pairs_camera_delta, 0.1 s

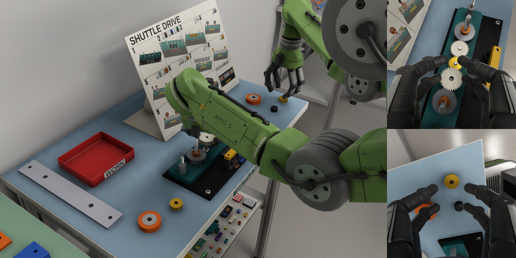R 282 -125 1185, -2 81 59, 65 46 -61, 40, tips 18 -28 146, 18 28 147, -18 28 147, -18 -28 147. L 38 4 960, 19 30 93, 94 22 -26, 14, tips 18 16 144, 18 -14 143, -18 -24 146, -18 25 146. Base. Camera 1530, 2 -80 -59

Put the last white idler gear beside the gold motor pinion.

R: position x=+0 y=+0 z=+0 grip=-1 thumb thumb_x=+0 thumb_y=+0 thumb_z=+0 index index_x=+0 index_y=+0 index_z=+0 middle middle_x=+0 middle_y=+0 middle_z=+0 ring ring_x=+0 ring_y=+1 ring_z=+0 | L: position x=-1 y=+1 z=+1 rotation rx=+0.0 ry=+0.1 rz=-0.1 grip=-1 thumb thumb_x=+0 thumb_y=+0 thumb_z=+0 index index_x=+0 index_y=+0 index_z=+0 middle middle_x=+0 middle_y=+12 middle_z=-4 ring ring_x=+0 ring_y=-12 ring_z=-4 | base forward=+0 left=+0 turn_left=+0.0
